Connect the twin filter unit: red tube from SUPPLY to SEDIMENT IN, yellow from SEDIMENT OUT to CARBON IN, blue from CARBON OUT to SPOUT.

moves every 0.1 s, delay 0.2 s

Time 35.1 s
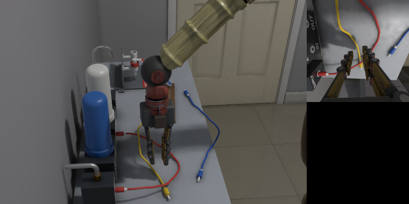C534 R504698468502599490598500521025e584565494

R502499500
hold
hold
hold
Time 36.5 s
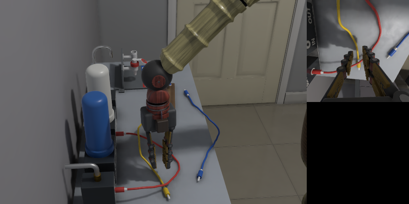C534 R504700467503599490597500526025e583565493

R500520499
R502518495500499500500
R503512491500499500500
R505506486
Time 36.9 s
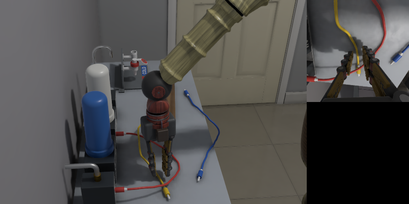C534 R504708467503599490596500528025e581570493

R507501483
R507498481
R507498481
R506498483
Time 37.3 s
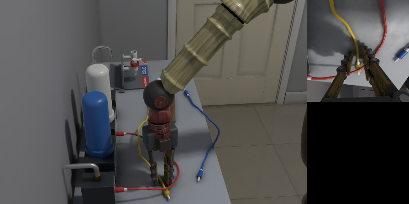C534 R506711460503599490596500529025e580573489

R505498486
R503498493
hold
hold
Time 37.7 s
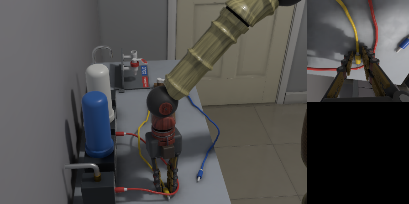C534 R508711454503600491596500529025e582573485

R501500501
R502501501499501500475
R502501500
hold
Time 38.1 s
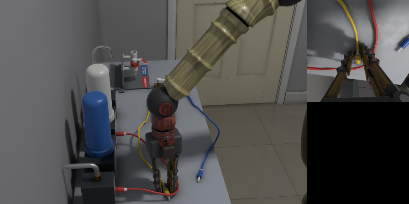C534 R508712454503599490596500529025e582573485

hold
hold
R500500500
hold
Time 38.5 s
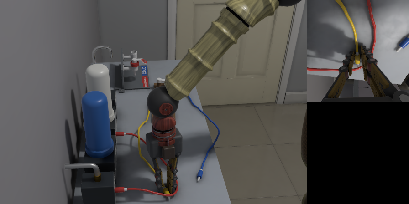C534 R508712454503599490596500528015e581573485

hold
R500500500500500501500
hold
hold
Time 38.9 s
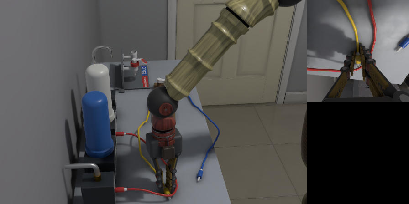C534 R508712454503599490596500528013e581574485

R500497501500503500500
R499494503500506500500
R495492507500511501500
R493493511500515501500
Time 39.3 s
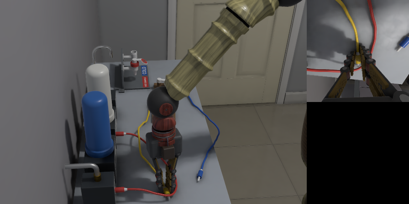C534 R508712454503599490597500526013e581573485

R491497515499517500500
R489499516499518500500
R489499514500519500500
R491498510501519500500
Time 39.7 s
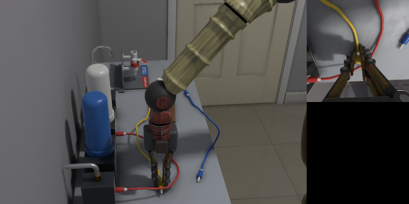C534 R504710459500599489600500503013e581572488

R493495506501519500500
R495494502500519501500
R496492499500518501500
R497492498500518500500
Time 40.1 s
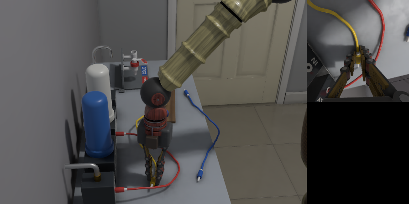C534 R499709462497599490596500471013e580573490

R497491496500519500500
R498491494500519500500
R499490493500519500500
R500490492500519500500
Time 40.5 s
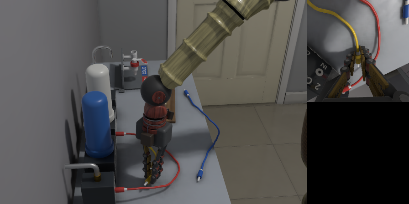C534 R498707461494599491585500448013e581572489

R500490491500519500500
R500489491500518500500
R500489491500518500500
R500489492500519500500
